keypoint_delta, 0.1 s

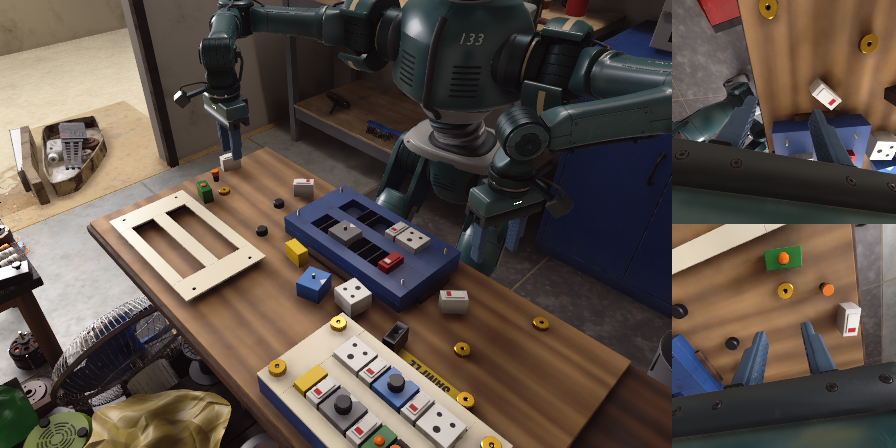R -230 553 983, -1 100 -1, -60 0 80, 38. L 258 548 644, 0 100 -1, -91 0 -41, 59. Base. Camera 672, 0 61 79, 100 0 0

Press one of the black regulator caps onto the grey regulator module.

R545502473499500498505500502 L466522484495500517505500483 B500500500
